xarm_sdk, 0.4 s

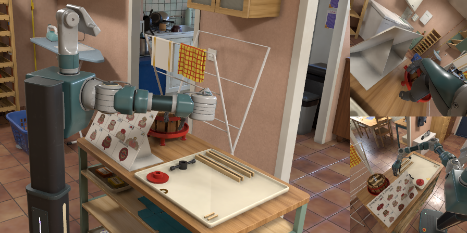R 524 -241 169, 9 27 -96, 19 94 28, 61, tips 15 9 125, 23 85 125, 7 85 125, -10 40 66, -22 39 60. Base. Camera -1237 -945 903, 87 35 -35, 39 -92 5
arm.set_servo_cartesian([524.3, -240.5, 168.9, 163.9, 1.8, 168.3])
arm.set_gripper_position(543)
arm.move_thumb(15.1, 8.7, 124.6)
arm.move_index(23.4, 85.2, 125.4)
arm.move_middle(6.6, 84.9, 125.4)
arm.move_ring(-9.8, 40.2, 66.1)
arm.move_little(-21.5, 39.0, 59.6)
base.move(0.0, 0.0, 0.0)

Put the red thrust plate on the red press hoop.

arm.set_servo_cartesian([438.2, -264.9, 135.1, 170.7, 0.9, 198.2])
arm.set_gripper_position(545)
arm.move_thumb(15.1, 8.5, 124.5)
arm.move_index(23.4, 85.0, 125.3)
arm.move_middle(5.8, 84.8, 125.3)
arm.move_ring(-9.9, 40.3, 66.0)
arm.move_little(-21.1, 39.1, 59.1)
